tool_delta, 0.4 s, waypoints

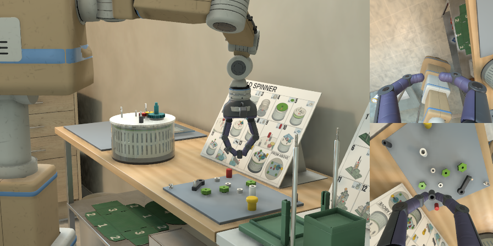R 151 385 1449, 1 100 -1, -100 1 2, 9, tips 0 -12 146, 0 14 147. L -592 249 1864, -2 100 -1, 97 2 23, 26, tips 0 22 130, 0 -21 130. Base. Camera 500, 0 21 98, 100 1 0

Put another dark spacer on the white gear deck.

R373585460499501454491t500506498i500490496 L500500500500500500501t500501499i500500500 B500500500
